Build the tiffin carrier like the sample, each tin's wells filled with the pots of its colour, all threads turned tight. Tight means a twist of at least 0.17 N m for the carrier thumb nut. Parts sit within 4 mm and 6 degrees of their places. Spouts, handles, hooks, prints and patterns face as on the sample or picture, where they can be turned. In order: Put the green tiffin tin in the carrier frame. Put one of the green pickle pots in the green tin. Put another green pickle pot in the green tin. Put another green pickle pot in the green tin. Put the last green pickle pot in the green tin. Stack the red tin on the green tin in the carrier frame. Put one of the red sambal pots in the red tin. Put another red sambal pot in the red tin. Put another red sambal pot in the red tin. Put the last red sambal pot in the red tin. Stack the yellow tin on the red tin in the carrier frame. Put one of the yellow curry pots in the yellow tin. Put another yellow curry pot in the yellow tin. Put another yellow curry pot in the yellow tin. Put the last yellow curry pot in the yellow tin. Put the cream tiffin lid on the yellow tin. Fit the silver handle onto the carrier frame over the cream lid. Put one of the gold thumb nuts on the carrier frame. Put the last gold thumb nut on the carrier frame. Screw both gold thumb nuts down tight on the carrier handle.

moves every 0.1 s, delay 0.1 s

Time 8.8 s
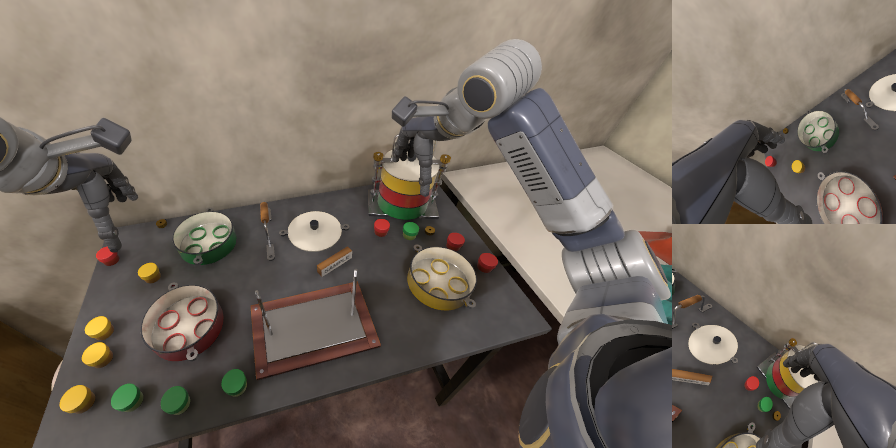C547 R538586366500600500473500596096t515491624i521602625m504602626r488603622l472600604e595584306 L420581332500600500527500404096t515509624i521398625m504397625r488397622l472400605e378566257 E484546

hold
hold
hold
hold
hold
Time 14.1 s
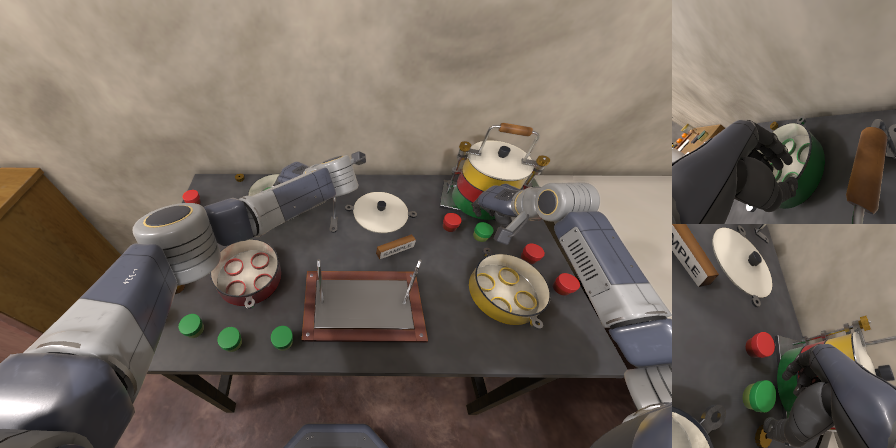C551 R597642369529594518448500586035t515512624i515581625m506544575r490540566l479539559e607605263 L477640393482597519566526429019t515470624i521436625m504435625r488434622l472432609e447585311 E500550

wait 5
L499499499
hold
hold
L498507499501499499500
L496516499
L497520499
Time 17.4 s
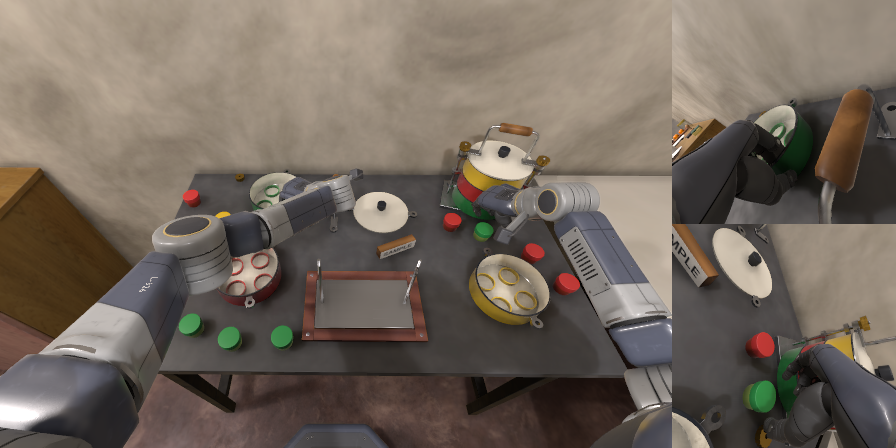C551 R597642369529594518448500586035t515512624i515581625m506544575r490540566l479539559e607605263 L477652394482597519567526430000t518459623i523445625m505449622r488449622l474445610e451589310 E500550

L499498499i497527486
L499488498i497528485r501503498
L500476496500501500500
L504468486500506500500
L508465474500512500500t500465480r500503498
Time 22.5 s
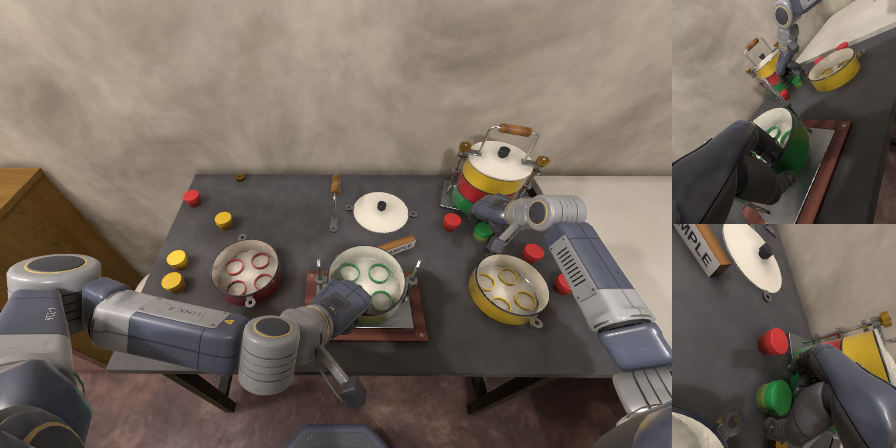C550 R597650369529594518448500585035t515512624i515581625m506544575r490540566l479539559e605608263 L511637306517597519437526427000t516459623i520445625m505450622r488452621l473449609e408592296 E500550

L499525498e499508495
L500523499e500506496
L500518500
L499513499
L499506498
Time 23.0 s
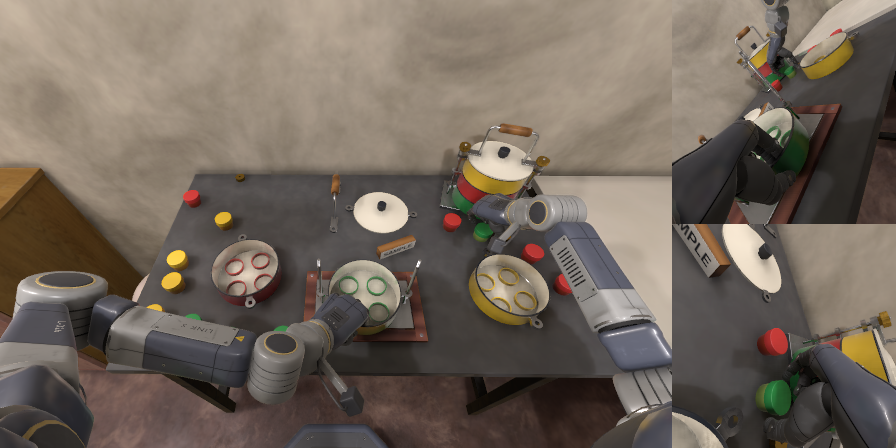C550 R597650369529594518448500585035t515512624i515581625m506544575r490540566l479539559e605608263 L511649305517597519437526427000t516459623i520445625m505450622r488452621l474449609e408597292 E500550

L499501499
hold
Ll500503499
Rt500505500i500496500 Lt498474488i499522489m500506497r500501500l500502499
Rt500506500i500495500 Lt498491497i500508497m500502499l500501500
R499500499t500506500i500495500 L499500500t500501500i500499500m500499500r500499500l500499500
Rt500504500i500495500 Lt500502500i499498500m500497500r500498500l500498500
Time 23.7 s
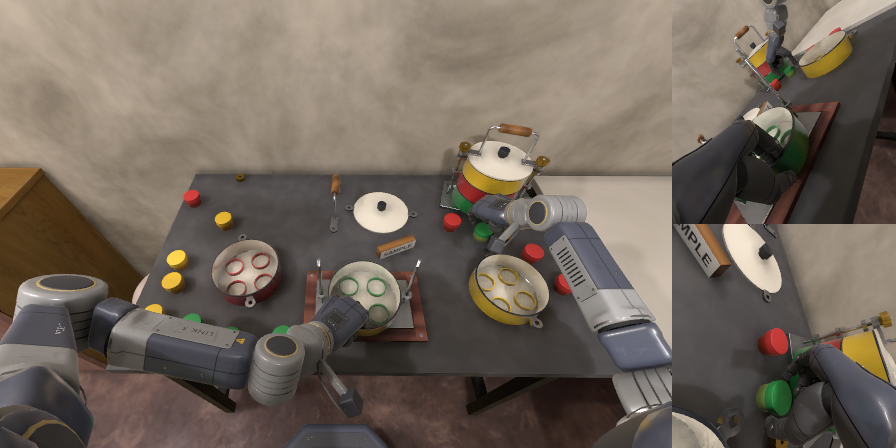C550 R597650369529594518448500585032t515514624i515579625m506544575r490540566l479539559e605608263 L511650305517597519437526427000t517460623i521445625m504450622r488452621l474449609e408597292 E500550

Rt500504500i500495500 Lt499503499i499497500m500496500r500496500l500498500
Rt500504500i500495500 Lt499503499i500496499m500496500r500495500l499496500
R500499499t500500499i500499500 Lt498508500i500492499m500491501r500488501l500491500
Rt500505499i500494499m500500499r500500499l500500499 Li501494500m500491502r500487501
R499497499t501511498i501489498m500500497r500500497l500500497 Lt499506501r500488500l500493500
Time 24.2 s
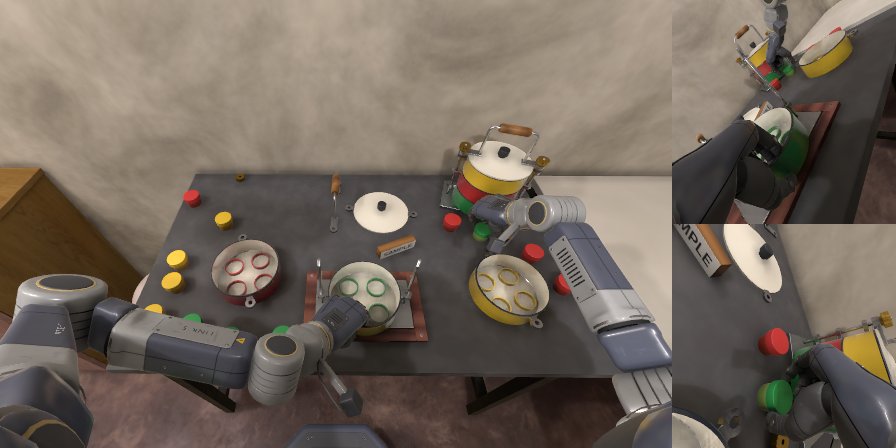C550 R597650369529594518448500585024t515519625i515574626m506543575r490540566l479539559e605608263 L510650306517597519437526427008t516465623i520439625m504444623r488446621l473444609e408597292 E500550

R497486499t501515498i502486497 Li501500501m500496502r500494500l499493500
R493475497m500500497r500500497 L499497499m500496502
R477474493500499500500t501515497i502486497m500500497r500500497l501500498e505495502 L499485499t500500501i500501500m500495502
R461477489500498500500m500500497l501501498e501499502 L499470499
R454480486500498500500i501486497m500500497r500500497l501501498e497502503 L500456499m499500500
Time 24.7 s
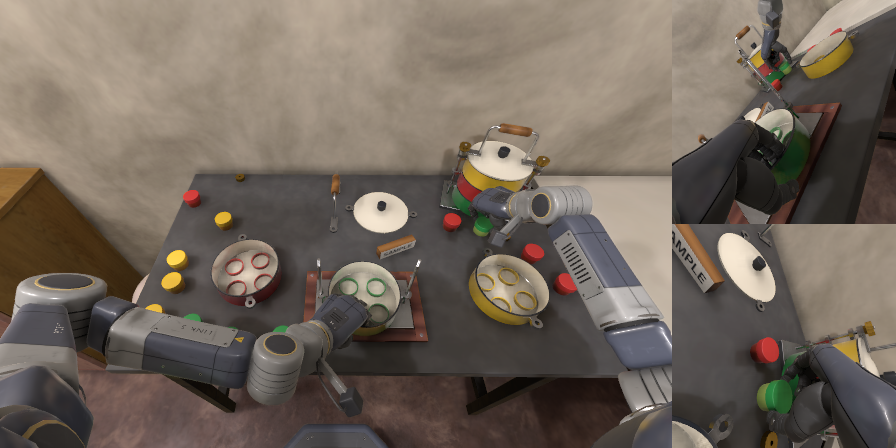C550 R594644368529594518448500585022t515521624i516572625m506543571r490540563l479539557e606606263 L510649305517597519437526427020t515471624i521436626m504436625r488435621l473434609e408597292 E500550

R453482485500498500500m500500497r500500497l500500498e495502505 L500448499m500501500
R453482486500498500500e495501509 L499446499
R453482486500498500500m500500497r500501497l500500498e494500513 L499446501e505472517
R453482486500498500500 L496448508499501501500e499466514
R453482486500497500500m500500497l500501498 L491452516498501501500e489465505
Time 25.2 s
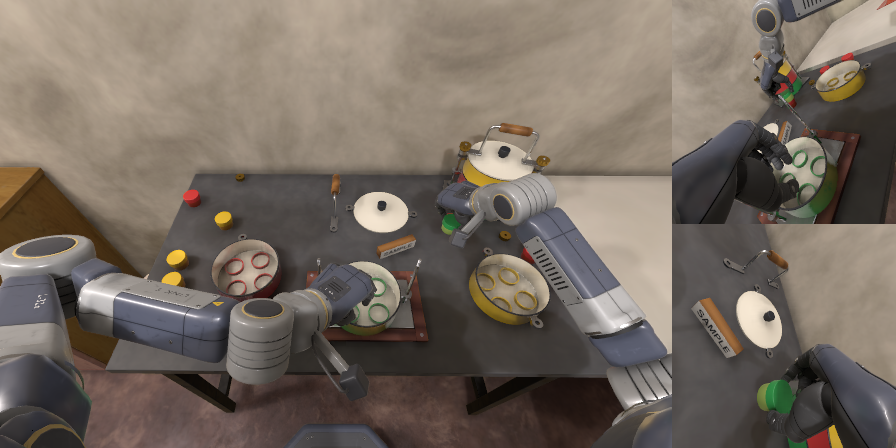C550 R567632361528594519444500583021t515521624i515572625m506544566r490540559l479540553e604607266 L510620306517597519437526427020t515471625i521436626m504435626r488435621l473433609e409585300 E500550

R453482485 L484464528497501501500e476471492
R454483483500498500500m500501498r499501499l500501499 L479477539497502500500e470476482
R456485478500497500500 L476488545496502500500
R459488472 L474497546495502500500
R464492465500498500500r500502499l500501500 L469504542495502500500
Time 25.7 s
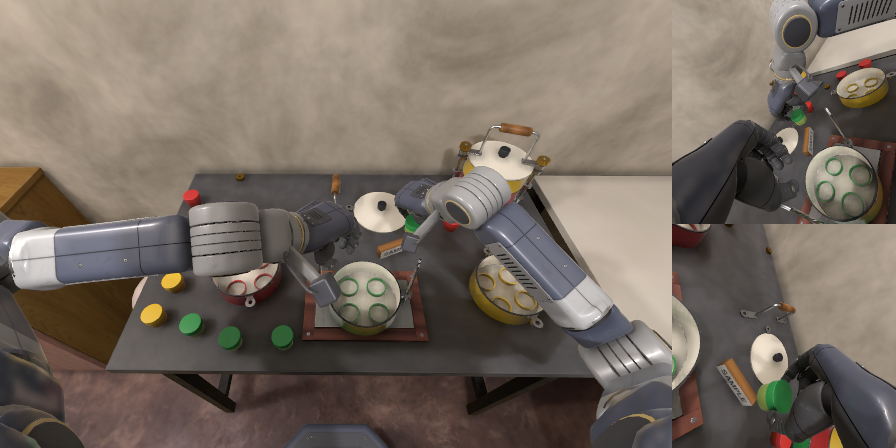C551 R542623353527594521440499580022t515521624i515572625m506544563r490542557l478541551e599606276 L502603323516598514434521427020t515471625i521436626m504435626r488435621l473433609e398570296 E500550

R469498460500497500500 L464509535495503501500
R474509460e492510494 L459516516495503501500e478502472
R479521463499498500500 L458522497494503501500e475506465
R486534474 L460526480495503501500e478512460
R493542487 L465526469496503501500e479514455
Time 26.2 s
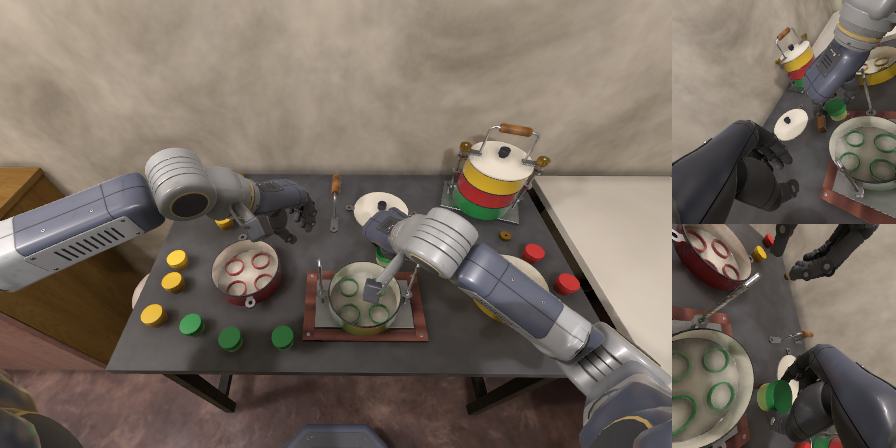C551 R526626333527594522437500578022t515521624i515572625m506545563r490543556l478542551e594611274 L482610336515599503431512429020t515470625i521436626m504435626r488435621l473433609e386570282 E500550

R498538495 L468525465496503501500e482512453
R500528498 L469525464495502501500e486510452
R501515499 L468526464495502501500e489507450
L468525465496503501500
L469525465496503501500
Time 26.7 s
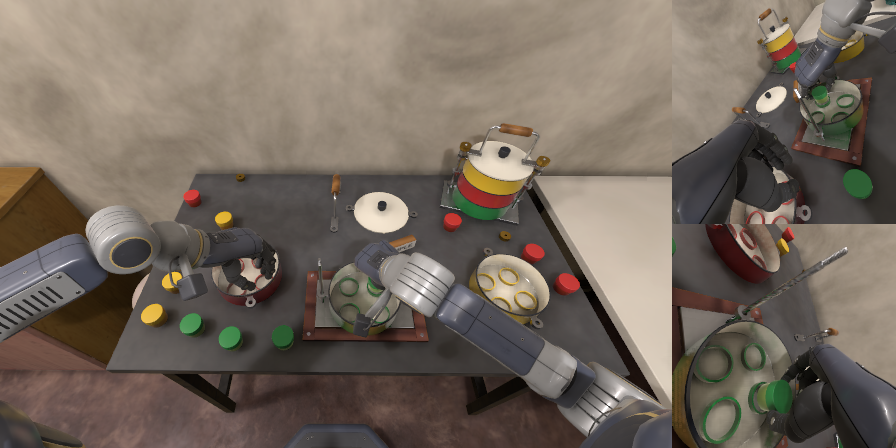C550 R524643330526594522437500578022t515521624i515572625m506545563r490543556l478542551e593617264 L463625319514599494428506431020t515470625i521436626m504435626r488435621l473433609e376576255 E500550

L470524466496502501500
L477522474497502501500
L486518483497501501500
R501500500 L493511492
hold
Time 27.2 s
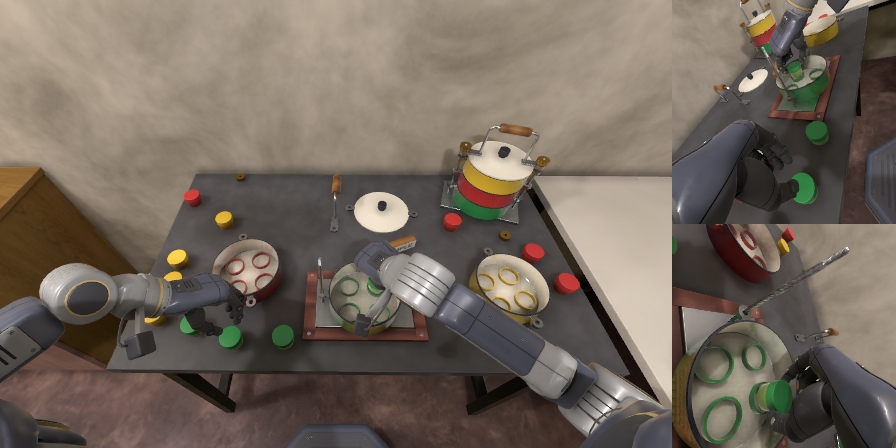C550 R524643330526594521437500578022t515521624i515572625m506545563r490543556l478542551e593617264 L449637304512598488425501433020t515470625i521436626m504435626r488435621l473433609e377579233 E500550

hold
L501499499
hold
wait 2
R502500500
L501500499
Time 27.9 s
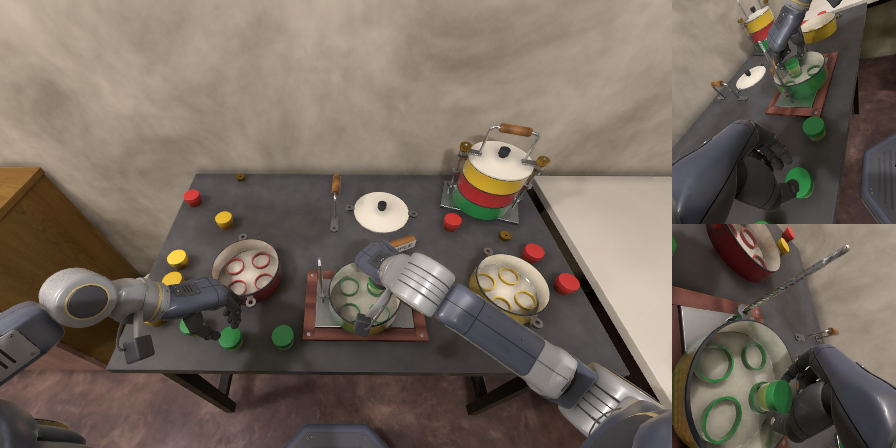C550 R524643330526594521437500578022t515521624i515572625m506545563r490543556l478542551e593617264 L449638303512598487425500433020t515470625i521436626m504435626r488435621l473433609e377579232 E500550

hold
R500499499
hold
Lt499501500i500498500m500501499
Lt499510501i499487502m500508494r500505498l500501500
Lt499525502i497473502m501519477r501518485l503513495
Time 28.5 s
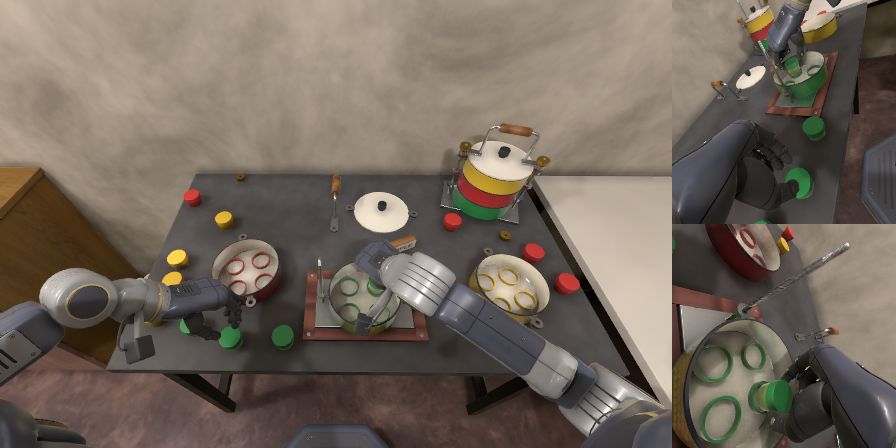C550 R524643331526594521437500578022t515521624i515572625m506545563r490543556l478542551e593617264 L449638303512598487425500433020t515471625i521435626m504436625r488435621l473433609e377579232 E500550

Lt500535500i495466499m501520461r502527463l506526479
Lt501532497i496472496m502511459r502519452l506526461
Li497484496m501503476l502514458
Lm500501490l501503475
Lm500500495r500498494
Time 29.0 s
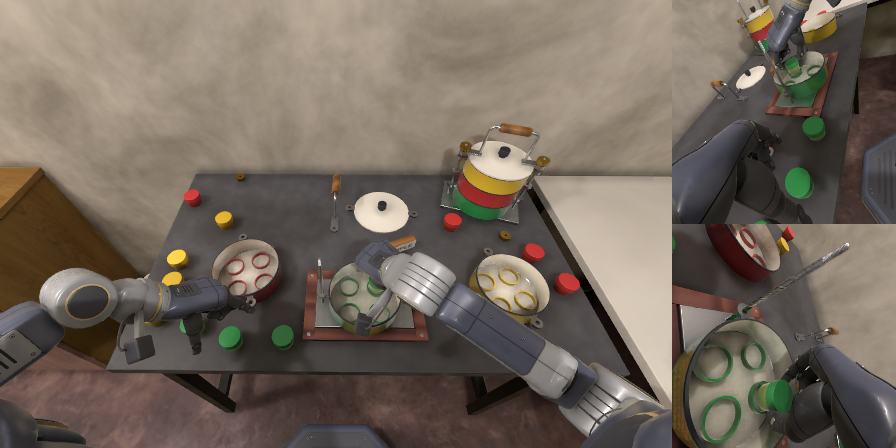C550 R524643331526594521437500578022t515521624i515572625m506545563r490543556l478542551e593617264 L449638303512598487425500433069t515510624i516395624m506457578r490461571l479462566e377579232 E500550

Lr500499496l501500498
R500501499 L500503499t500492501i500508502l500499497
R500505499 L500511500500501500500t500489501i500512502
R500507499 L500517500t500486501i500512501
R500508499 L500518499501501501500t500488500i500512500e502506502
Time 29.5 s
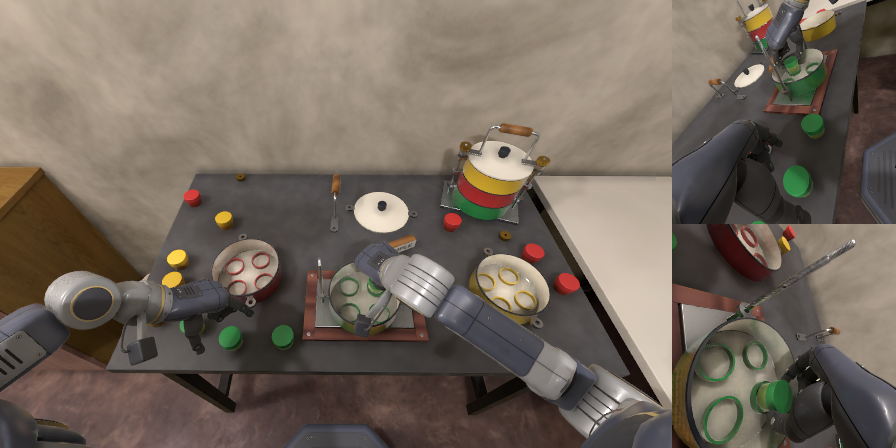C550 R524645331526594521437500578022t515521624i515572625m506545563r490543556l478542551e593617264 L449642303512598487425500434058t515503624i515404626m506457574r490460566l479461560e377580232 E500550

R501506499 L500517499t500488500i500511500e501504502
Rt502514497 L501515499t500496500i500503500
L501510499t500491500i500507500m500500498r500500499l500500498
L501504499t500499500i500501500m500499500r500499500l500500499
Lt500494500i500506500m500500499r500500499
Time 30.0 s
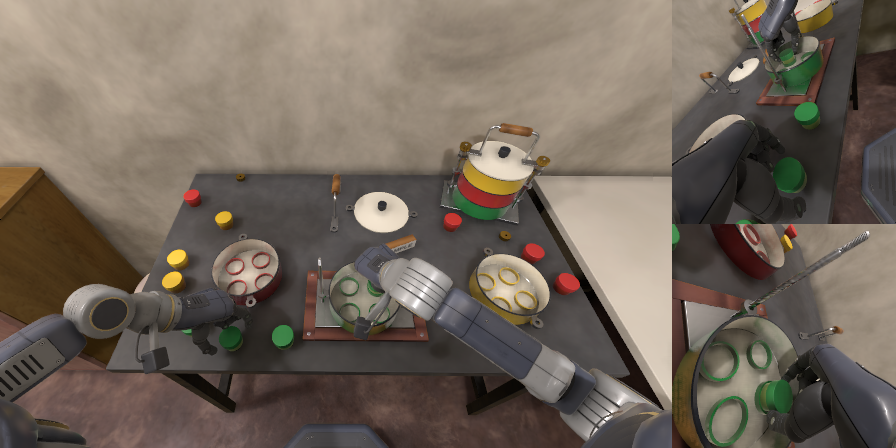C550 R524647331526594521437500578022t515521624i515572625m506545563r490543556l478542551e593618262 L449649303511599487425500434038t515489624i515416626m506457573r490460565l479461559e378584233 E500550

Lt499500500i500501500m500500501r500500501l500500501
Lt500496500i500505500r501500500l501500500
Rt501507499i500493499 Lt500497500i500505500r500500501l501500501
R501499499t500499500i500499500 L500500500t500496500
Rt500498500i500501500 Lt500496500i500506500
Rt500497500i501503500 Lt500496500i500505500
Rt500497500i500504500 Lt500496500i500506500
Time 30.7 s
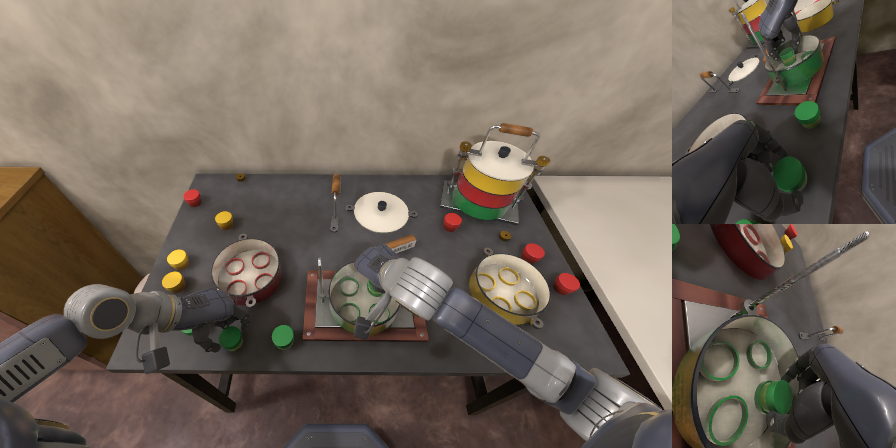C550 R524646331526594521437500578025t515519624i515573625m506545563r490543556l478542551e593618262 L448650304511599487425500434028t515484624i515424626m506457574r490460566l479461560e378584233 E500550

Rt500494500i500507500m500499503r500499502l500499501 Lt500496500i500506500
Ri500505500m500499506r500500504l501498505 Lt500498499i500503499
Rm500500507r500499504l500499503 Lt500493499i500508498m500500499r500500498l500500498
R500492499i500501500m500500506r500497504l501499505 Lt501487498i501513497m500500497r500500497l500500497
R500478499m500500506r500497504l501499504 Lt501485498i502514497
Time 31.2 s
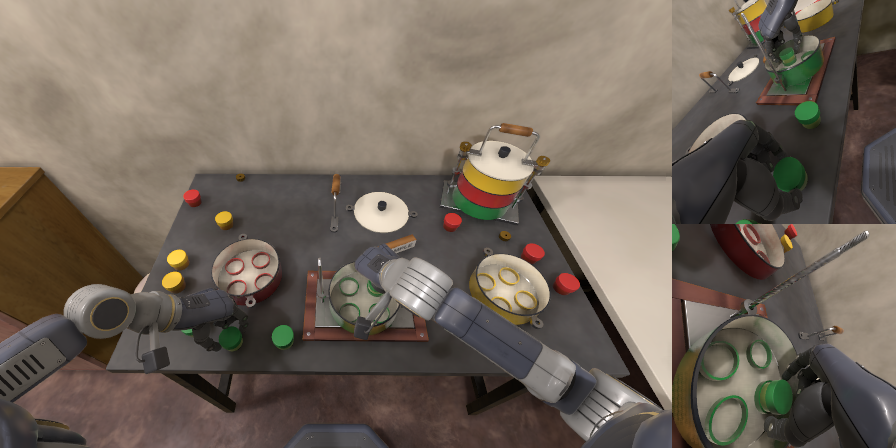C550 R524646331526594521437500578034t515513624i515580625m506544568r490543559l478540555e593618262 L448650304511599487425500434024t515482624i515429625m506457574r490460566l479461560e378584233 E500550

R506470507499499501500r500499504 L502493499t501484497i502514497m500500497r500500497l501500497
R515469519498498502500r500501503l500499502 L504480498i502514497m500500497r500500497
R524473530496497504500r500500502l500500502 L515473498m500500497l501499498
R529478537495497505500r500500502l500500501 L533475497m500500497r500500497l500500498
R535483536494496506500 L545479496
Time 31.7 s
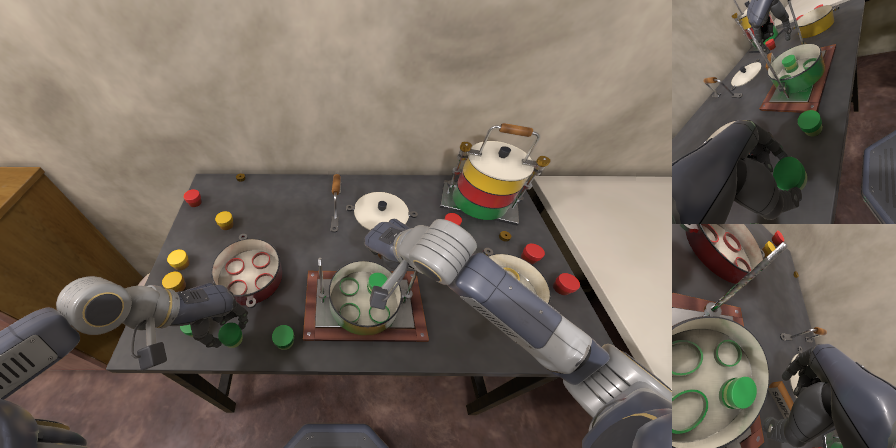C550 R530633338523595519435501576034t515513624i515581625m506544574r490541565l478539559e597612270 L451643303511599487425500434022t515480624i516429625m506456569r490460561l479461555e377581234 E500550

R541486529493495508500e519480502 L548481496i501515496m500500497r500499497l500500498
R544490511493495508500e520487488 L548481496
R543496488494495508500e517499473 L548481495m500500497r500499498l500499498
R540502470494495507500 L548481495
R535506462494496506500 L548481496
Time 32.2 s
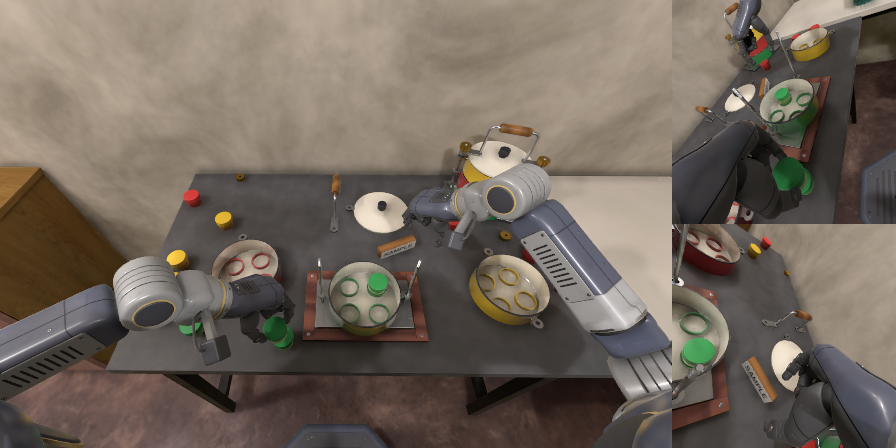C551 R548627348511599509429501570034t515513624i515581625m506544574r490540566l479539560e606605266 L474634301511599487424500435022t515480624i515429625m506456565r490459558l479460553e380587256 E500550

R528507463495496505500 L548482498m500499499r499499499l500499499
R521506470496497504500 L549486500e542509559
R513504481497498502500 L549493506e545505553
L547503514r500498499e545505542
R500500497499500500500 L542512521e540506530
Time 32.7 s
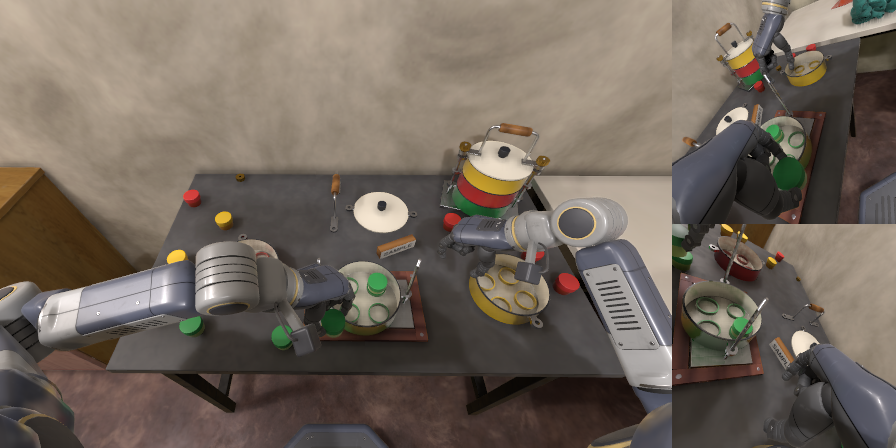C550 R564630331500600502424499565034t515513624i515581625m506544574r490540566l479539560e607610248 L503625302511599487425500434022t515480624i514430625m506455563r490458557l478459551e401594288 E500550

L537519525e534506521
R499499499 L531524526e528506514
L526527523e522508508
L517526516e515509501
L506524507e505510495
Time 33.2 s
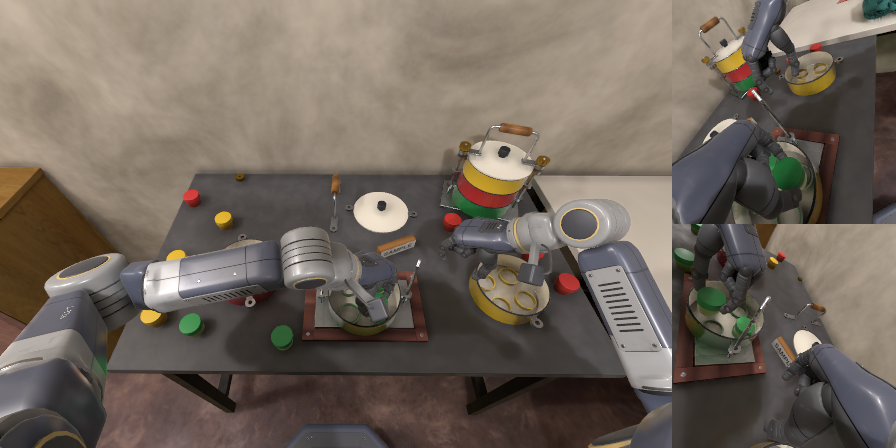C550 R564630330500600501424499565034t515513624i515581625m506544574r490540566l479539560e607610248 L522635314511598487424499434022t515480624i514430625m506455563r490457556l478459551e419597299 E500550

L500518500e499508494
hold
hold
hold
Lt500486497l500499500
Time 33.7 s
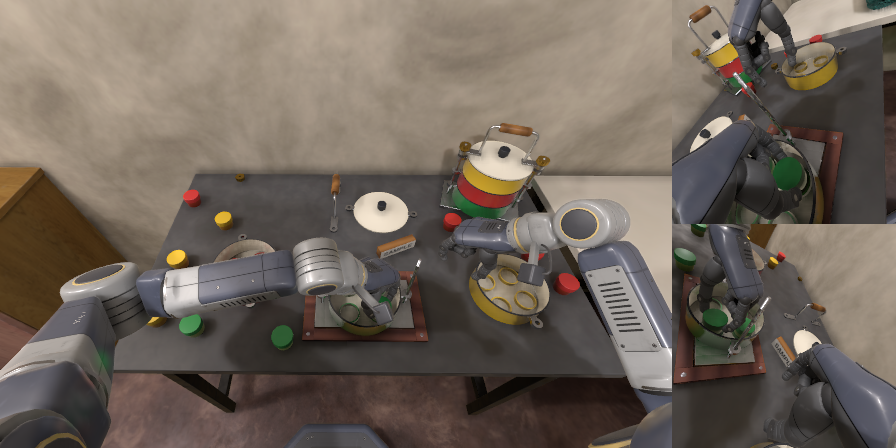C550 R564630330500600501424499565034t515513624i515581625m506544574r490540566l479539560e607610248 L524643316511599487424500434022t515480624i514430625m506455563r490457556l478459551e420600297 E500550

hold
hold
L498500500
hold
hold
L499499499
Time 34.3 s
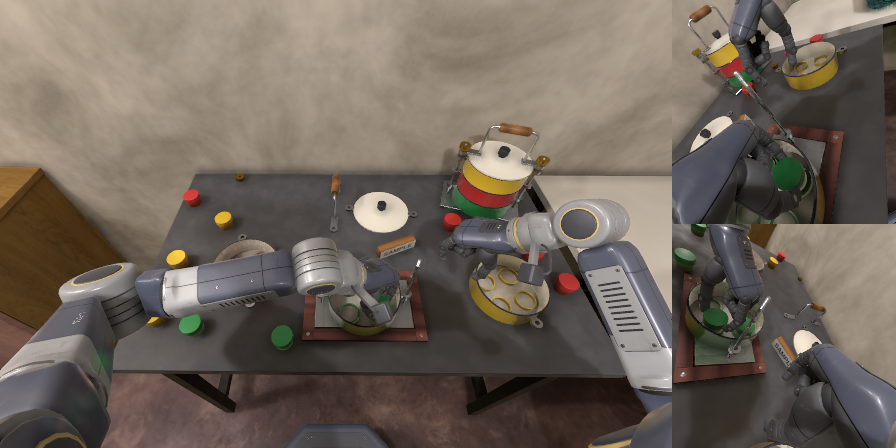C550 R564630330500600501424499565034t515513624i515581625m506544574r490540566l479539560e607610248 L524643316511599487424500435022t515480624i514430625m506455563r490457556l478458551e420600297 E500550

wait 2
L500503498
L500507498
L500508498
L499507499
hold
